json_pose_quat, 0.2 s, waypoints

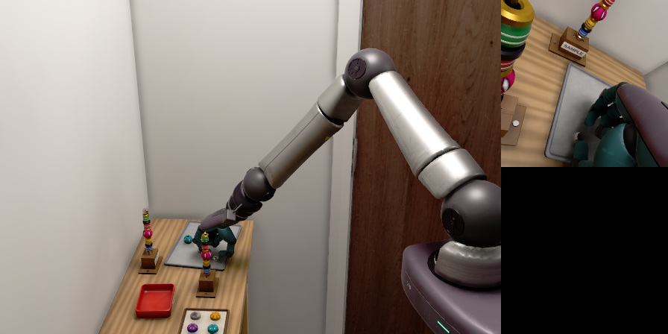R 420 -476 18, 0 0 -100, 78 -63 0, 10, tips 18 29 106, 17 65 108, 6 43 74, -10 40 66, -22 39 59. Base. Camera 654 788 829, -23 -88 -41, -97 26 -2
{"arm": {"position": [0.420, -0.476, 0.018], "rotation": [0.000, -0.902, -0.431, 0.001], "gripper": 0.010, "thumb": [0.018, 0.029, 0.106], "index": [0.017, 0.065, 0.108], "middle": [0.006, 0.043, 0.074], "ring": [-0.010, 0.040, 0.066], "little": [-0.022, 0.039, 0.059]}, "base": [0.000, 0.000, 0.000]}

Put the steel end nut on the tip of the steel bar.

{"arm": {"position": [0.420, -0.477, 0.004], "little": [-0.021, 0.039, 0.059]}}
